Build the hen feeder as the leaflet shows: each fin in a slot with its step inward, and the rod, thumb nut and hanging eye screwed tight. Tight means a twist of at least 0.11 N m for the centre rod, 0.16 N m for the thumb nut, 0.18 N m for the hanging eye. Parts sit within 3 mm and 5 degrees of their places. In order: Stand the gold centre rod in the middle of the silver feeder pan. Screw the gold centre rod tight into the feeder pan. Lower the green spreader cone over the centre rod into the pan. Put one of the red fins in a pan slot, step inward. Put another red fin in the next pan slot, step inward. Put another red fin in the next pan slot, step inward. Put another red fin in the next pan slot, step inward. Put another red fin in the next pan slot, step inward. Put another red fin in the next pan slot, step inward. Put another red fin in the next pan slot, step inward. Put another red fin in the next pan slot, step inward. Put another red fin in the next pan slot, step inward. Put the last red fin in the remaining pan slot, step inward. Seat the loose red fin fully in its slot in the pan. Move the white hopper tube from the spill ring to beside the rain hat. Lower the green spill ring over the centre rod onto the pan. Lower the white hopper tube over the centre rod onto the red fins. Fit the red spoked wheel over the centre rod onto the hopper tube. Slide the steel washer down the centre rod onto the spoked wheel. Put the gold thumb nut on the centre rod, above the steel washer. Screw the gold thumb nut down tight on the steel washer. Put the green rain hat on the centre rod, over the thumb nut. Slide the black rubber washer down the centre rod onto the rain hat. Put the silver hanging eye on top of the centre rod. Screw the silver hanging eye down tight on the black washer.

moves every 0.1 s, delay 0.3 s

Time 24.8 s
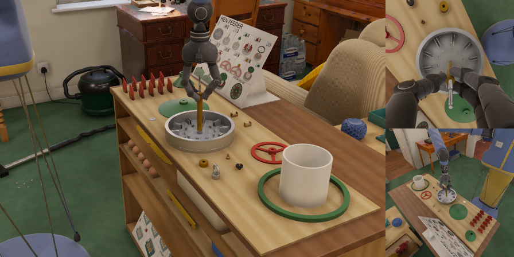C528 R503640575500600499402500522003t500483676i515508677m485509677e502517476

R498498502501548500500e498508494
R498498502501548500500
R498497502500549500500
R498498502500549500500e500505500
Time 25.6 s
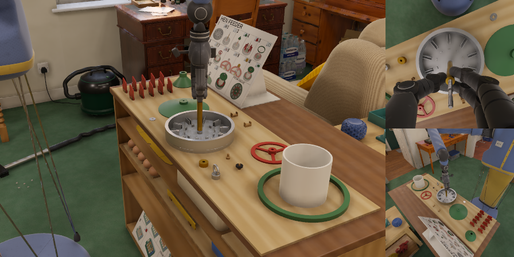C528 R503640575500600499507501600003t500483676i515508677m485509677e502522474

R499497502500549499500e500505496
R499498502500549500500
R499498502500544500500
R499497502500527499500
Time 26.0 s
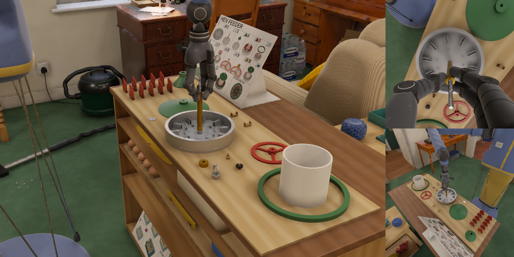C528 R503641575500600500570500571003t500483676i515508677m485509677e501525474

hold
hold
R499499501500500500500
hold
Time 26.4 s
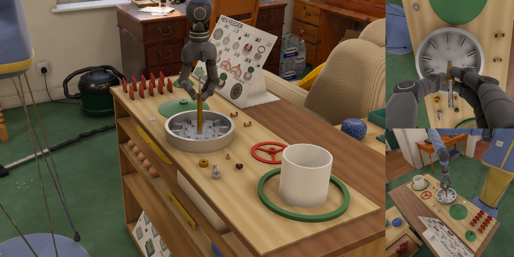C528 R503641575500600499596500528003t500483676i515508677m485509677e502527474

hold
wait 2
R499498501500498500500t500510496i500494497m500494498
Rt500501500i500499500m500499500e499492498
R500498501500498500500t500499500i500501500m500501500e500492498
